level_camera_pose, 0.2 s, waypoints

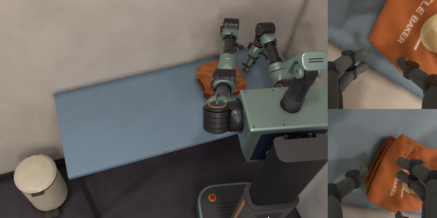R 448 1474 1229, -16 97 -16, -66 -23 -72, 43, tips 0 -30 145, 12 29 147, -12 29 147. L 348 1474 1314, 10 99 10, -67 14 -73, 42, tips 0 30 146, 12 -29 146, -12 -29 147. Base. Camera 1616, 1 84 55, 100 -1 0
R612869557484597484434477428043t500500500i500500500m500500500 L587868579510599510433514427042t500500500i500500500m500500500 B500500500

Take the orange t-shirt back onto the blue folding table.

R612868558484597484434477428042m500500501 L587868579510599510433514427043 B498552454
